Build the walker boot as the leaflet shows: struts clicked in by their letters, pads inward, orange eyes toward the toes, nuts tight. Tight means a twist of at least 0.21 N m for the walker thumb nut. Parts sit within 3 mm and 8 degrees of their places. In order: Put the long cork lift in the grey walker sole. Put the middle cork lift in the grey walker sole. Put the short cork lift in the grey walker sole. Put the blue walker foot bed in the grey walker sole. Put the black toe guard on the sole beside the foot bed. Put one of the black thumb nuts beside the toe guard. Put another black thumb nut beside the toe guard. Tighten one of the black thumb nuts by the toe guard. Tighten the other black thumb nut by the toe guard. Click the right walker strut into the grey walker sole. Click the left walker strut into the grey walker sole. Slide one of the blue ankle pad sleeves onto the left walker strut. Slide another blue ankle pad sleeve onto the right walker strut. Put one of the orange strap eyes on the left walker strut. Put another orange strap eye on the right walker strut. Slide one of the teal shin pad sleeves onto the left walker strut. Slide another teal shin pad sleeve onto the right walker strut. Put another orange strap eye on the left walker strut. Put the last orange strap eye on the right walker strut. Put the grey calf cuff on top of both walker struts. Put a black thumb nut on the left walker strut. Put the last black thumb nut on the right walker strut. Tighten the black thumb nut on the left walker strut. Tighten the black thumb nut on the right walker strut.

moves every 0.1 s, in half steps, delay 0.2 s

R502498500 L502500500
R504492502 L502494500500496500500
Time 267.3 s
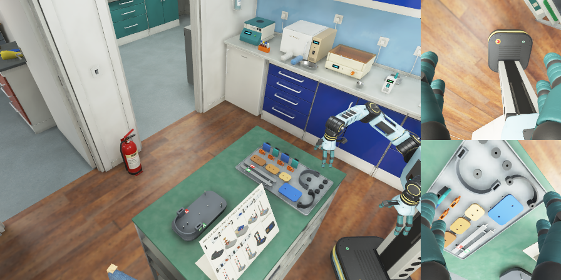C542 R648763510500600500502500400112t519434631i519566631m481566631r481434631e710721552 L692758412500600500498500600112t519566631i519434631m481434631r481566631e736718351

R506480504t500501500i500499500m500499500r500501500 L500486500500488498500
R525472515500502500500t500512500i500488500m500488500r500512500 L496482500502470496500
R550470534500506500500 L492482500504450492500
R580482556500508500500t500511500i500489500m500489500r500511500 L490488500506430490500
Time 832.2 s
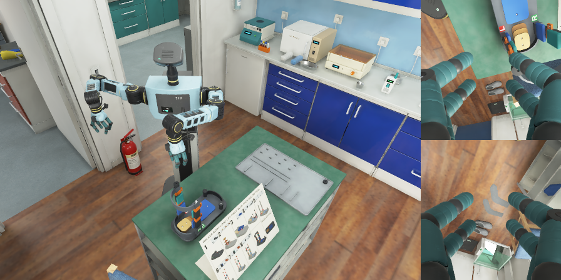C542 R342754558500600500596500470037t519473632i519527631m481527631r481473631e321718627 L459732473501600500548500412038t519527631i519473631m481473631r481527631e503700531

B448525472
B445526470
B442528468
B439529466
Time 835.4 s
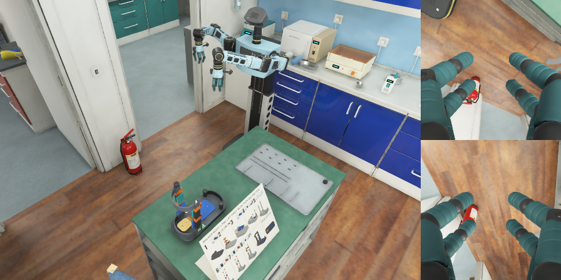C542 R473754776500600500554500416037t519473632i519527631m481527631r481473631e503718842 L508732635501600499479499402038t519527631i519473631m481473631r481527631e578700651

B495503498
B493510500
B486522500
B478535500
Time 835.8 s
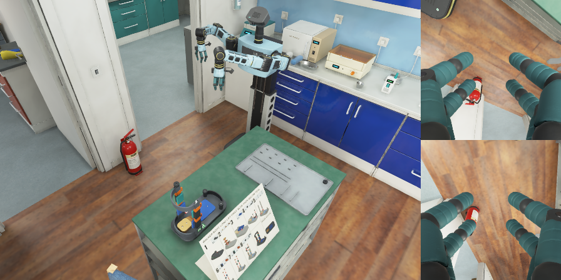C542 R476754778500600500553500415037t519473632i519527631m481527631r481473631e509718845 L510732637501600499478499402038t519527631i519473631m481473631r481527631e582700653

B475540500
B477538501
B483527500
B492513500
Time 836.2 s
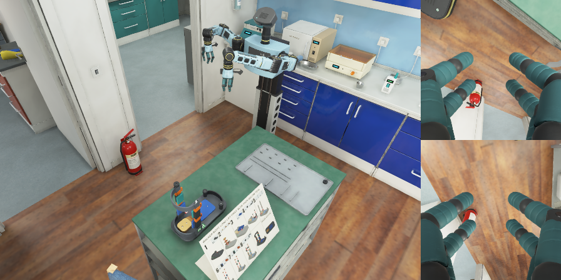C542 R493754775500600500553500415037t519473632i519527631m481527631r481473631e522718843 L527732634501600499478499402038t519527631i519473631m481473631r481527631e596700649

B500509500
B505518500
B508533499
B510546500
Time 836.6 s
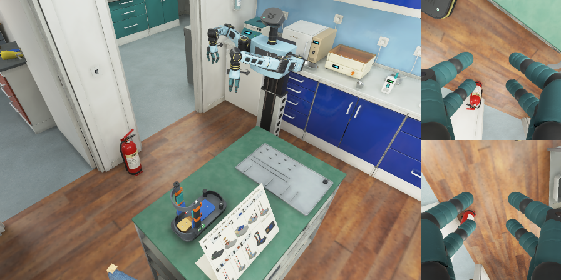C542 R498755773501600499553499415037t519473632i519527631m481527631r481473631e532718838 L532732632502600499478499402038t519527631i519473631m481473631r481527631e605700647

L531498481502500502500 B512556500
B513562500
B514565500
B514564500
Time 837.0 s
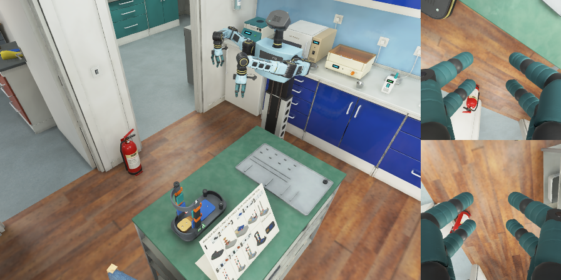C542 R511754756500600500553500415037t519473632i519527631m481527631r481473631e540718826 L545732614501600499478500402038t519527631i519473631m481473631r481527631e614700633

B513561499
B512554499
B510545500
B507532500
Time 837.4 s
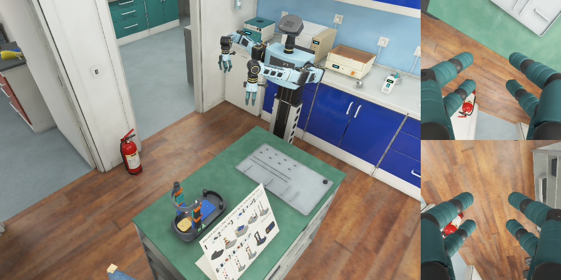C542 R526754733500600500553500415037t519473632i519527631m481527631r481473631e559718800 L560732592502600499478500402038t519527631i519473631m481473631r481527631e631700608

L500498506 B504519500
hold
hold
hold
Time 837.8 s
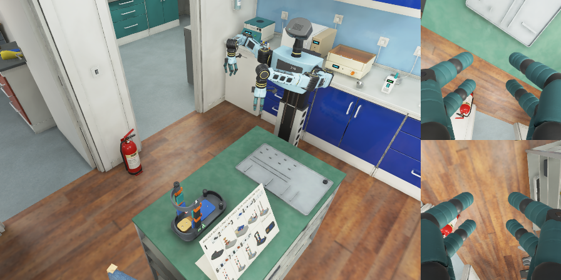C542 R533754724500600500553500415037t519473632i519527631m481527631r481473631e564718792 L567732582501600500478500402038t519527631i519473631m481473631r481527631e636700600

hold
hold
hold
hold
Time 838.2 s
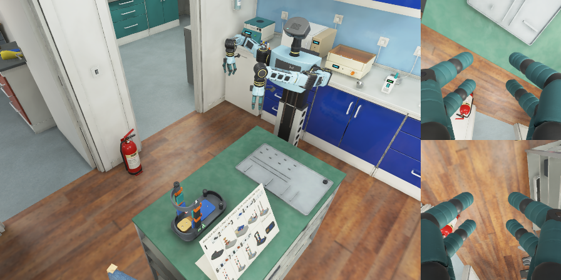C542 R531754726500600500553500415037t519473632i519527631m481527631r481473631e564718792 L565732585502600499478499402038t519527631i519473631m481473631r481527631e636700600

hold
hold
hold
hold
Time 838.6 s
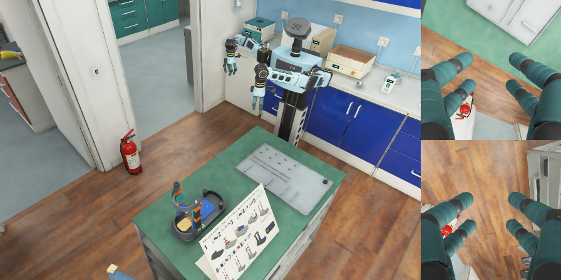C542 R532754725500600500553500415037t519473632i519527631m481527631r481473631e564718792 L565732584502600499478500402038t519527631i519473631m481473631r481527631e636700600

hold
hold
L506488498500502500500
L512478497500506500500t500499500i500501500m500501500r500498500
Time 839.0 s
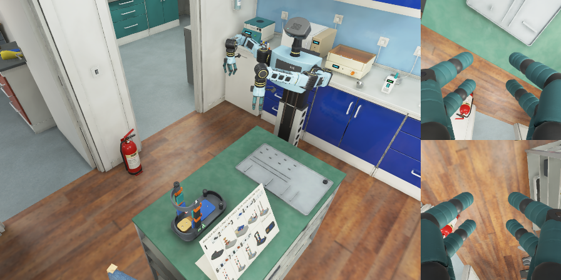C542 R532754725500600500553500415037t519473632i519527631m481527631r481473631e564718792 L565732584501600499478500402038t519527631i519473631m481473631r481527631e636700600

L533482481500520500500t500496499i500506498m500507498r500493498
L556498465500534500500t500499500i500501500m500501500r500499500
L579528446500550500500
L593554434500560500500
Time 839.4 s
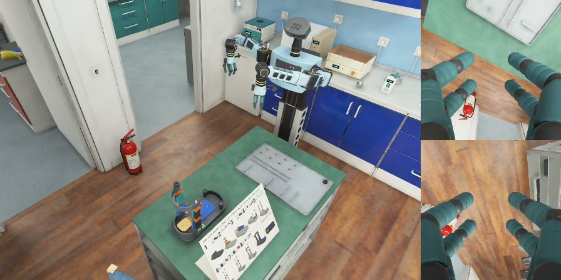C542 R532754725500600500553500415037t519473632i519527631m481527631r481473631e564718792 L568730583502600499472499404034t519525631i519475630m481476631r481524631e637699600

L599572430502566500500
L601580431502568500500r500501500
L599580430502568500500
L599580432500568500500
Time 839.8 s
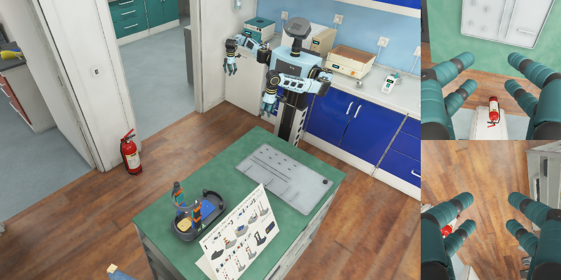C542 R532754725500600500553500415037t519473632i519527631m481527631r481473631e564718792 L584740571501600499438499421035t519526631i519474631m481475631r481525631e656706586

L601580431500566500500
L601580431500566500500
L601580431500568498500
L601580431500568498500
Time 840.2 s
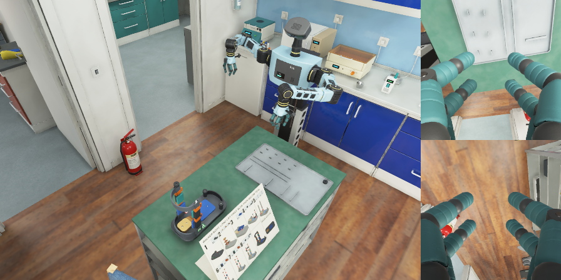C542 R532754725500600500553500415037t519473632i519527631m481527631r481473631e564718792 L598752561500600499416499446035t519526631i519474631m481475631r481526631e668711582

L599580430500568498500
L599580430500568500500
L599580430500568500500
L601580431500568500500
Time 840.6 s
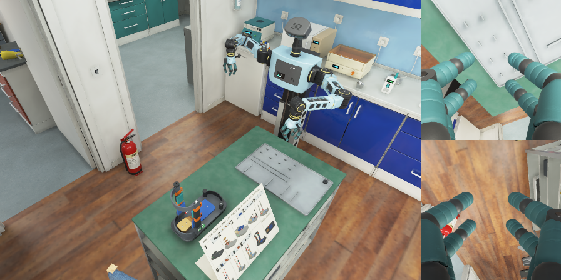C542 R532754725500600500553500415037t519473632i519527631m481527631r481473631e564718792 L614765549500600499402500482035t519526631i519474631m481475631r481526631e682718580

L599580430500568500500
L599580430500568500500
L599580430498568500500
L599580430498568500500
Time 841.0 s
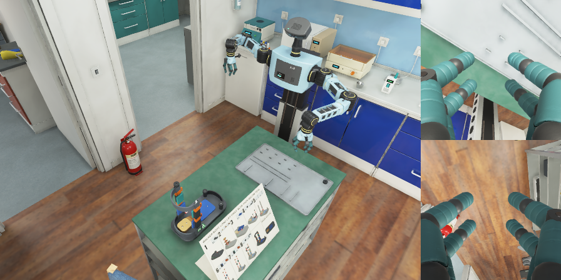C542 R532754725500600500553500415037t519473632i519527631m481527631r481473631e564718792 L632780536500600500403499525035t519526631i519474631m481475631r481526631e694724582

L599580430498568500500
L599578430498568500500
L597580432498566500500
L593582434498564500500
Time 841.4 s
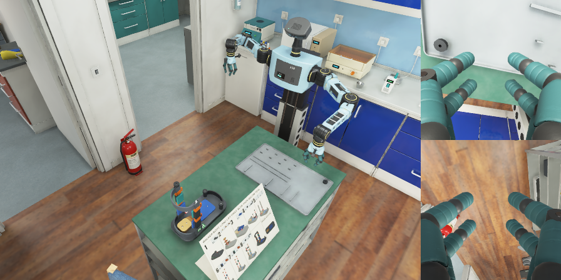C542 R532754725500600500553500415037t519473632i519527631m481527631r481473631e564718792 L648794525500600501420499559035t519526631i519474631m481475631r481526631e697728583

L581586444498556500500
L564584455498546500500
L541572472498530500500
L523554485
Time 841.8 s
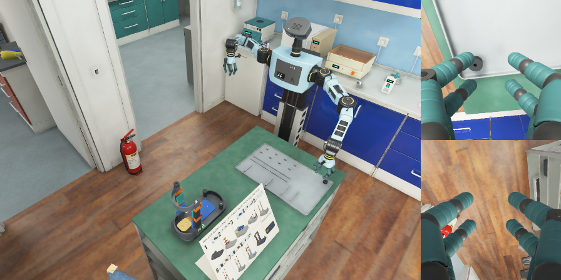C542 R532754725500600500553500415037t519473632i519527631m481527631r481473631e564718792 L661806516499600501441499581035t519526631i519474631m481475631r481526631e694732582

L508532494
L502514500498502500500
hold
hold
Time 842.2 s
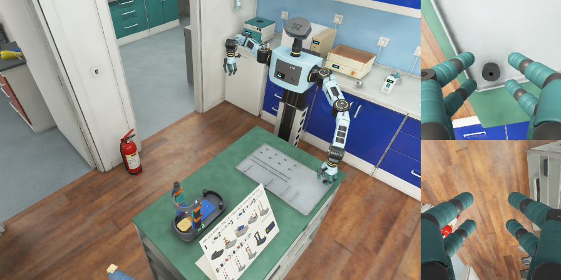C542 R532754725500600500553500415037t519473632i519527631m481527631r481473631e564718792 L665815513499600501449499586035t519526631i519474631m481475631r481526631e688737582

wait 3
L498498504
hold
hold
L500498502
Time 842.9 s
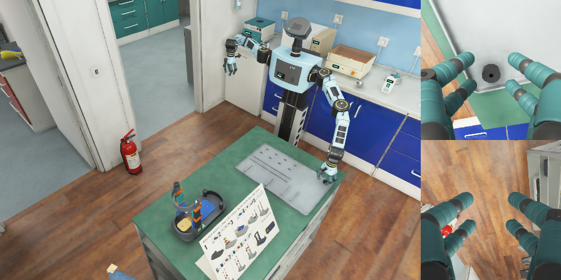C542 R532754725500600500553500415037t519473632i519527631m481527631r481473631e564718792 L665815513500600500449500586035t519526631i519474631m481475631r481526631e688737582

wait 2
L502506502
L502514502500498498500
L502526502
L502534502
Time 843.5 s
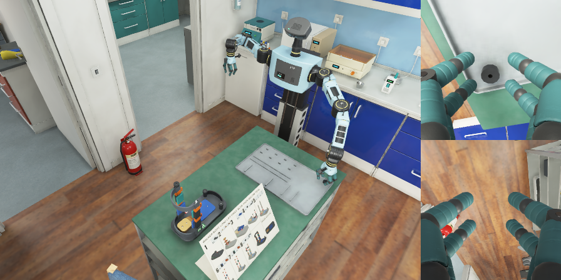C542 R532754725500600500553500415037t519473632i519527631m481527631r481473631e564718792 L665815513499600500449500586035t519526631i519474631m481475631r481526631e687738582

L502534502498498500500
L502528502
hold
hold
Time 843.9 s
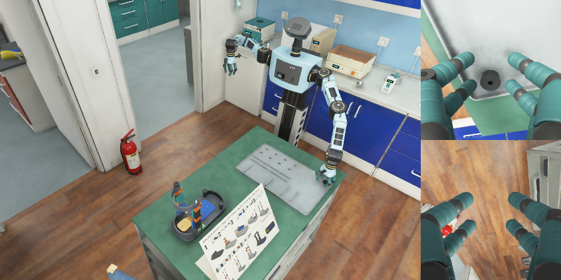C542 R532754725500600500553500415037t519473632i519527631m481527631r481473631e564718792 L665821513500600500448500586035t519526631i519474631m481475631r481526631e684741583

L500500504500500500500
Lt500495500i500505500m500505500r500494500
hold
Lt500495500i500505500m500505500
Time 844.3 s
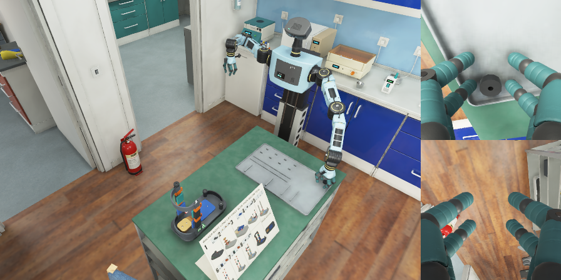C542 R532754725500600500553500415037t519473632i519527631m481527631r481473631e564718792 L665822513500600500448500585034t519525631i519475631m481475631r481525631e683741583

Lt500499500i500501500m500501500r500498500
Lt500496499i500506498m500506498r500494498
Lt500493498i500510497m500511496r500489496
Lt500491497i500514495m500515495r500485495
Lr500486495
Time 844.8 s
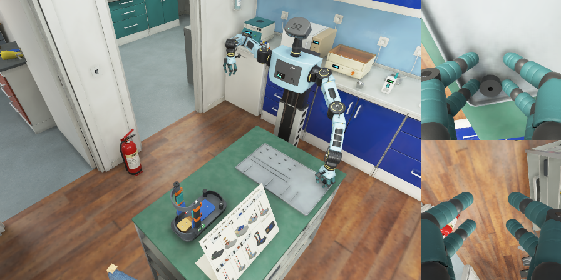C542 R532754725500600500553500415037t519473632i519527631m481527631r481473631e564718792 L665822513500600500448500585023t519520631i519481630m481480631r481520631e683741583

L502496502i500506498
L502488502t500506503i500491504m500501501r500499501
L502472502t500506503
L502446502
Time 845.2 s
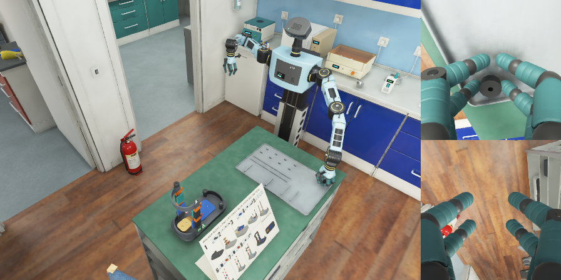C542 R532754725500600500553500415037t519473632i519527631m481527631r481473631e564718792 L665822513500600500448500585004t519512628i519492626m481481630r481519631e683741583

L502418502m500503500
L502392502e548442496
L502372502r500497499
L502362502m500504499
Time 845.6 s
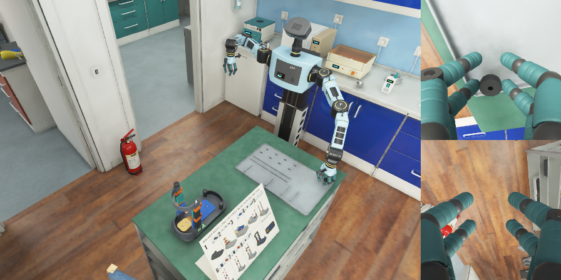C542 R532754725500600500553500415037t519473632i519527631m481527631r481473631e564718792 L665815513500600500448501585019t519518631i519482631m481479632r481520632e688737582

L502358504r500496499
L500356504
L500354502m500505498r500496498
L500354502
